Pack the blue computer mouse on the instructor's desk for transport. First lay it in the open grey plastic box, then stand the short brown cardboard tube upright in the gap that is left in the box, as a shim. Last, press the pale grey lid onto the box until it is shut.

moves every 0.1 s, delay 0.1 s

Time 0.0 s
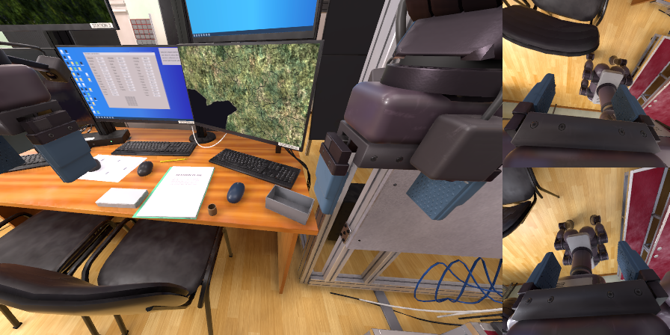C534 R533535285500600500600500494094e612519301 L434532295500600499600500494094e356512267

hold
L502503503
L506508508
L511516517500501500500
L516523525500502500500e512518530
L519528531500502500500e516518532
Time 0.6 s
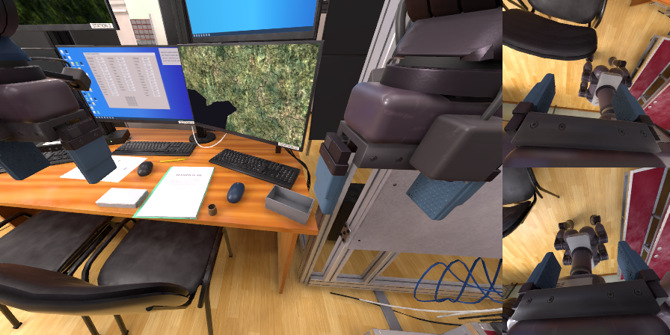C534 R533535285500600499600500494094e612519301 L438538302500600499600500492094e360518276

L521530533500502500500e518521533
L523532534501503500500e519518531
L523533536501503500500e520519529
L523532536501503500500e522523528
L523532535
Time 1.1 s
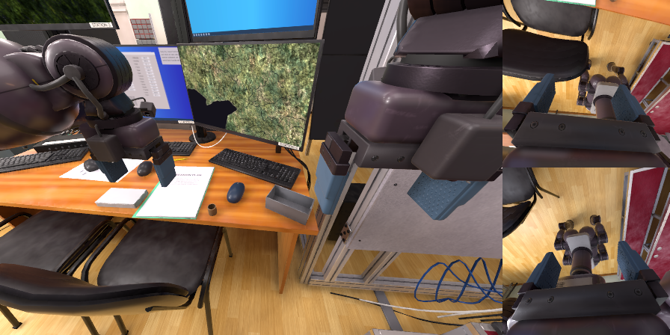C534 R533534284500600500600500494094e612519301 L449553318499600499599500488094e368526290

L522533535500502499500
L522534536500503499500
L522533536501503500500
L523532536501502500500
L523532535501502500500
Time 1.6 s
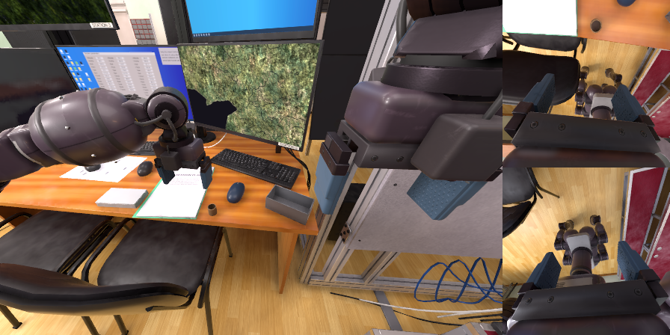C534 R533535285500600500600500494094e612519301 L462573339500600499599500483094e384542305

L522533536501503500500
L522533535
L522534534501502499500
L520535532501503500500
L518536529
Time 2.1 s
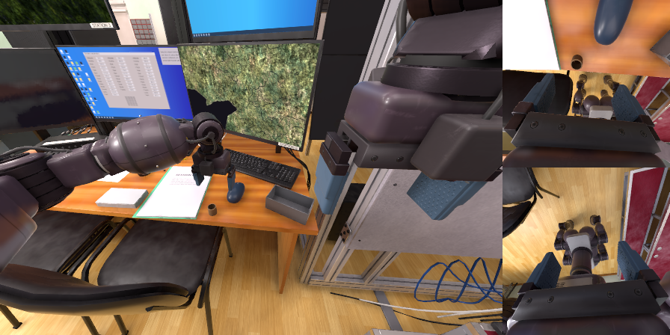C534 R533535285500600500600500494094e612519301 L473589356500600499598500479094e397550312

L514530523501502500500
L509523517
L505513510
hold
hold
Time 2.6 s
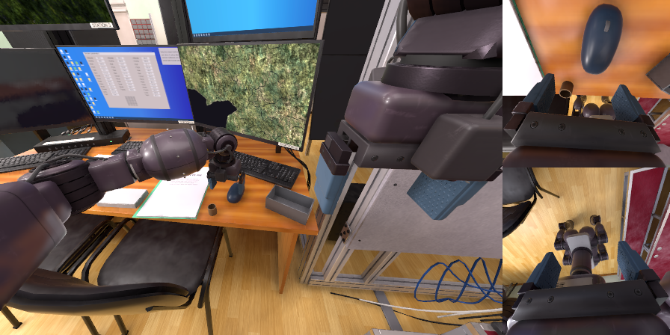C534 R533535285500600500600500494094e612519301 L479601365499600500597501476094e407556315

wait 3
L500500500
hold
hold
L504511498500500499472
L507522496
L507527495
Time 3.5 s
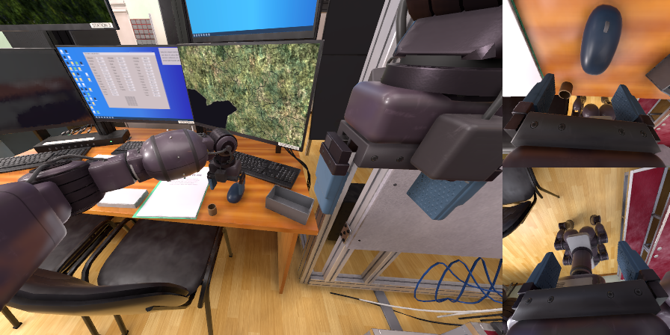C534 R533535285500600500600500494094e612519301 L479603365500600500597500476094e408557315

L506524497
L503523497
L501519499
L500511500
L500504500
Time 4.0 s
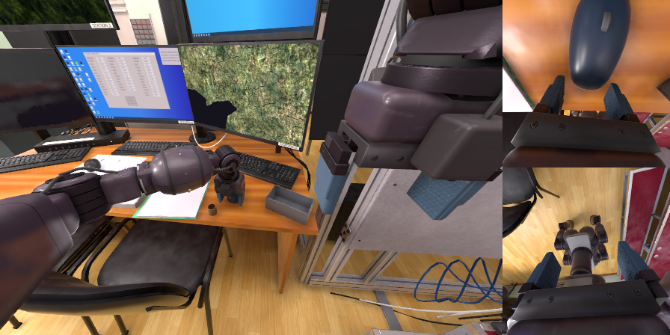C534 R533535285500600500600500494094e612519301 L482616363500600500597500476066e410563314

hold
hold
L500500500499500500472
hold
hold
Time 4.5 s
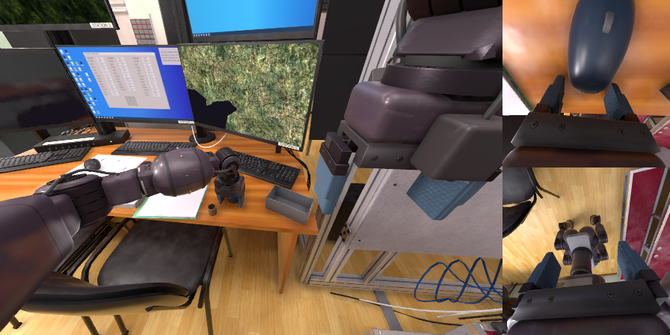C534 R533535285500600500600500494094e612519301 L482617363501600499597499476066e410564314

L500500500
hold
hold
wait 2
L500489500
L501475500
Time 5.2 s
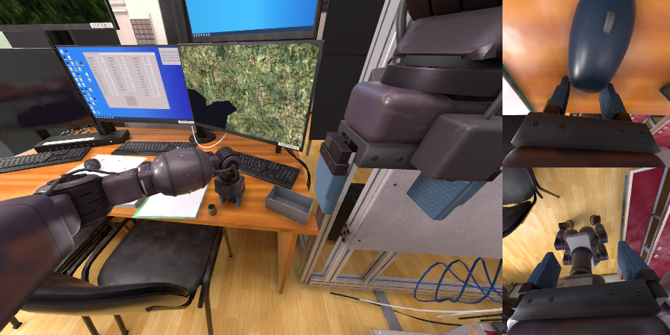C534 R533535285500600500600500494094e612519301 L482616363500600499597499476050e410564314

L503459500
L507453498500499500500
L516460497498491499500
L528473495496482499500
L536486493495478498500
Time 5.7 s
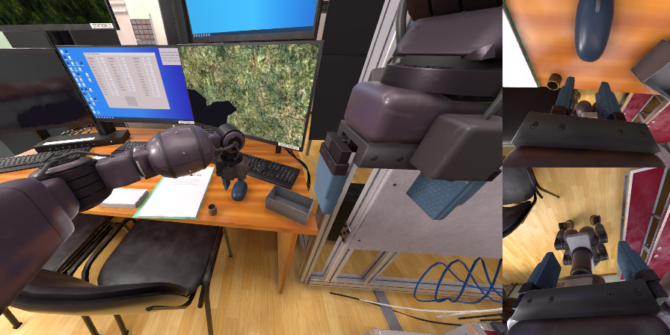C534 R533535285500600500600500494094e612519301 L487596362502600498599498485038e411555317

L525495495497485499500
L508499498
hold
R500500500
L500500500500500500540
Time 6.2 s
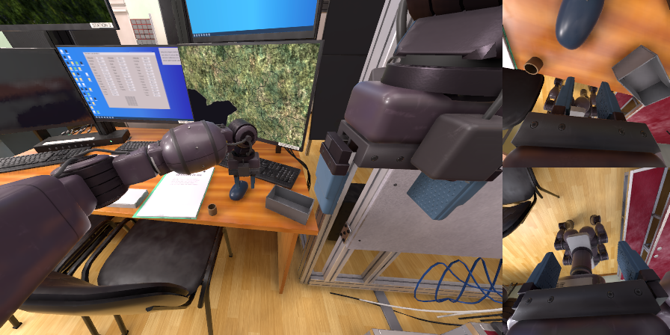C534 R533535285500600500600500494094e612519301 L495594360503600495600497503038e419555319

L496503502500503500540
L492506505501507500540
L487511508502512501540
L483514510503516501540
L481515511503517501528
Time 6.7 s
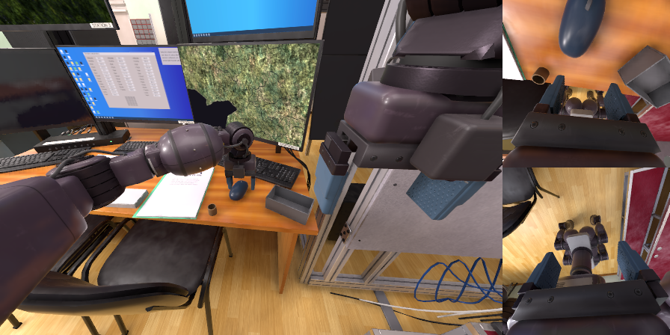C534 R532535285500600500600500494094e612519301 L491597363502600496599498490073e417555319

L481514511502516501500
L485512509502513501500
L489509506502509501500
L495505503501505501500
L499501501500502500500
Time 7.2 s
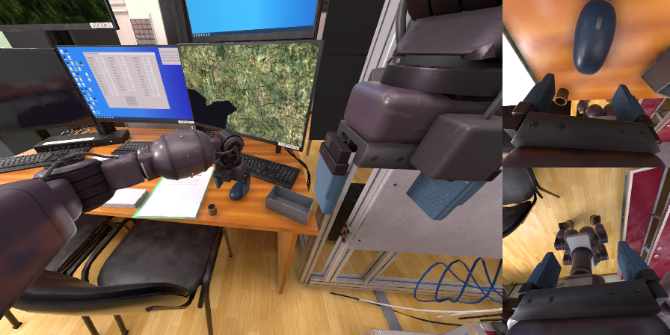C534 R532535285500600500600500494094e612519301 L483603367500600500594500467094e412556317

hold
hold
L500500500
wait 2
L500510500500500500472
L500520499
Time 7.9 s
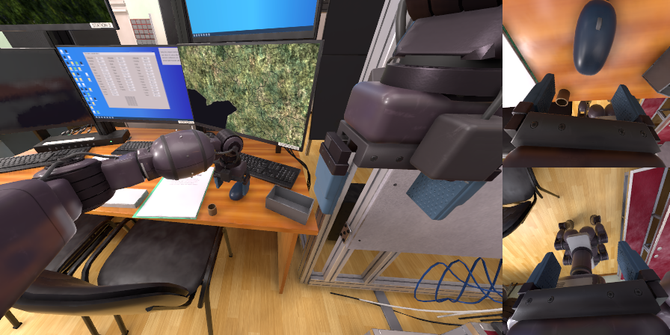C534 R532535285500600500600500494094e612519301 L483605368500600500594500466094e412557317

L499525498500501500500
L499522500
L500520500
L500517499
L500511500
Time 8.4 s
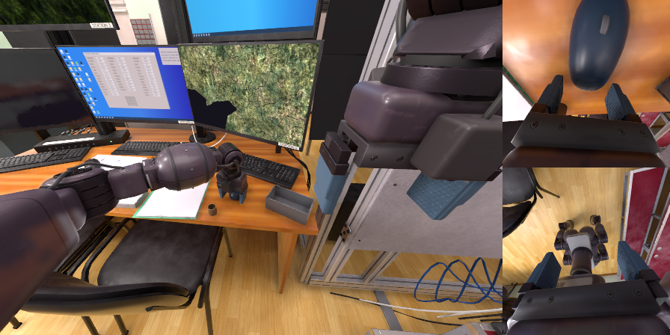C534 R532535285500600500600500494094e612519301 L483616367500600500594500465066e413561316

R500500500
hold
hold
L500500500500500500472
hold
hold
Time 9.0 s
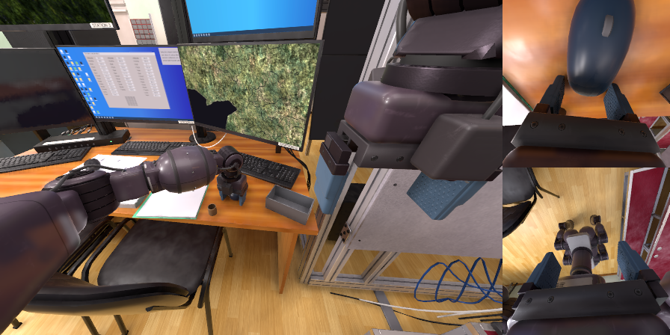C534 R533535285500600500600500494094e612519301 L483618367500600500594500465066e413562316

hold
hold
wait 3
L500494500
L500488500
L500483500
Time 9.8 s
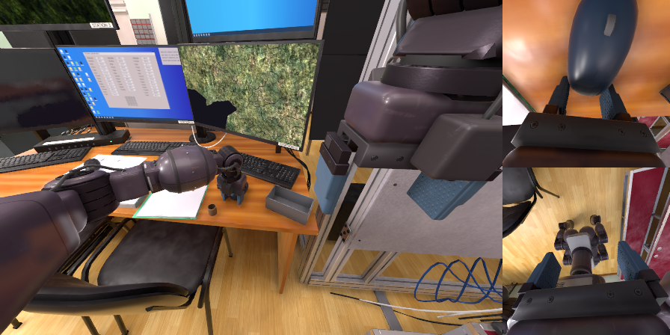C534 R533535285500600499600500494094e612519301 L483617367500600500594500465051e413562316

L500481500
L500475500
L501469499
L505467499
L509470498500498500500
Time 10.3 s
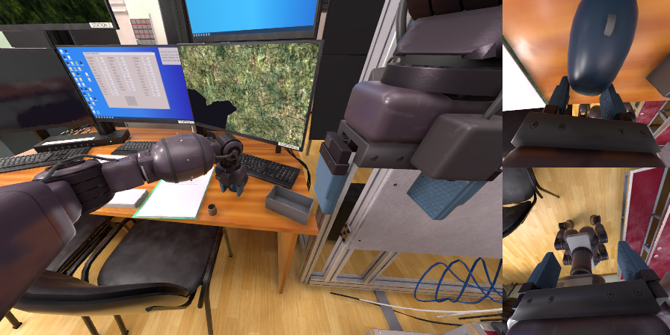C534 R533535285500600500600500494094e612519301 L483605367500600500594500465051e412556317

L513479497498492499500
L517487495497486499500
L521493494496483499500
L525495494496482498500
L527497493496482498500e521508503
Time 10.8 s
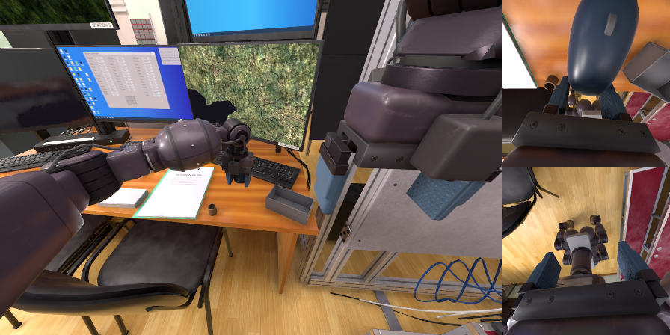C534 R533535285500600499600500494094e612519301 L491594365501600496598498482051e417553319

L528499493496482499500
L528500492496481499500
L528498493497481498500
L528498493497482498500
L529499493496482498500
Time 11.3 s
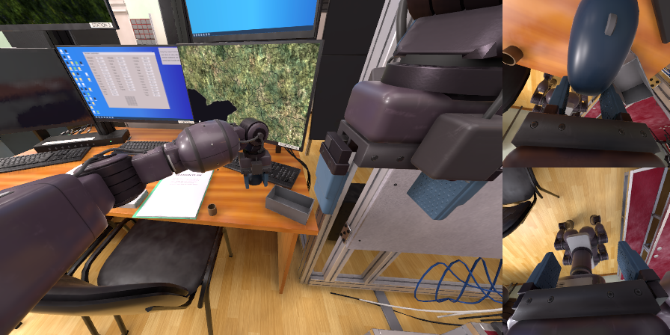C534 R533534285500600500600500494094e612519301 L507593361507599490598495521050e431556321

L529499493496481498500
L528499493496481498500
L528498493496482498500
L528498493496482498500
L528498493496482499500
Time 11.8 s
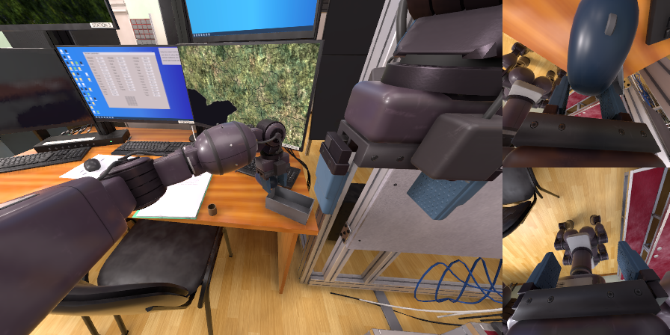C534 R533534285500600500600500494094e612519301 L522593357515598485585495553050e442558321

L528499493496482499500
L529499493497481498500
L528499494497482498500
L524498495497484499500
L519498496497487499500
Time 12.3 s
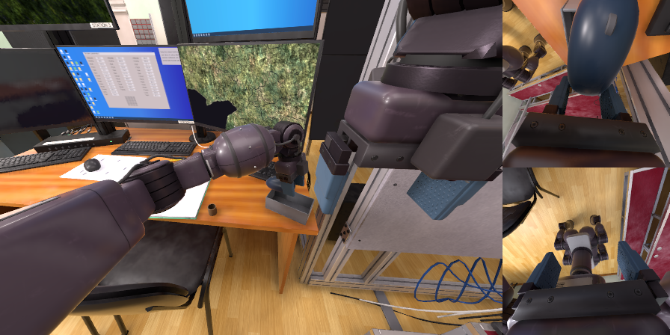C534 R533534285500600500600500494094e612519301 L536592354522596485564498577050e450559320

L512499497498492499500
L506500498499496499500
L503500499500498500500
hold
hold
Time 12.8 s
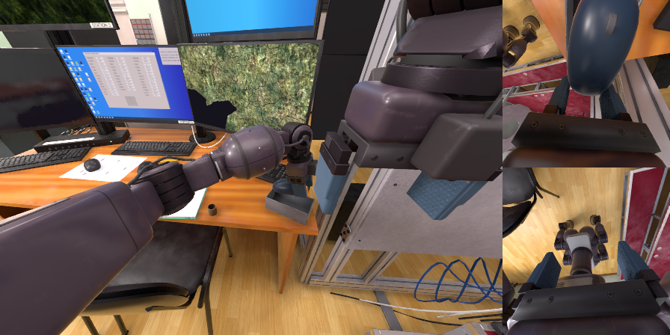C534 R533535285500600500600500494094e612519301 L542592352525596485552500585050e454559320

hold
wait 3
L500510499
L500520499
L500525499
L499523501500499500500e501514495
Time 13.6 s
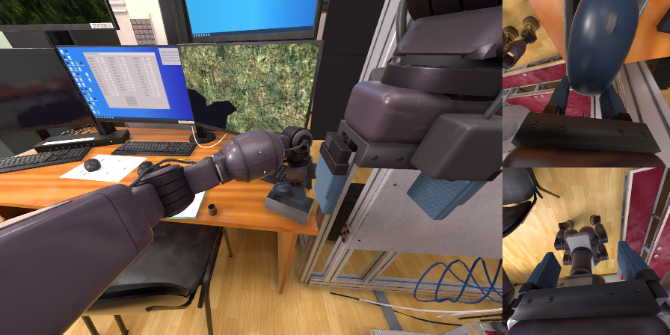C534 R533535285500600499600500494094e612519301 L542597352525596485553500585050e454563319

L499519501
L499516500
L498512501
L497511501
L497509502
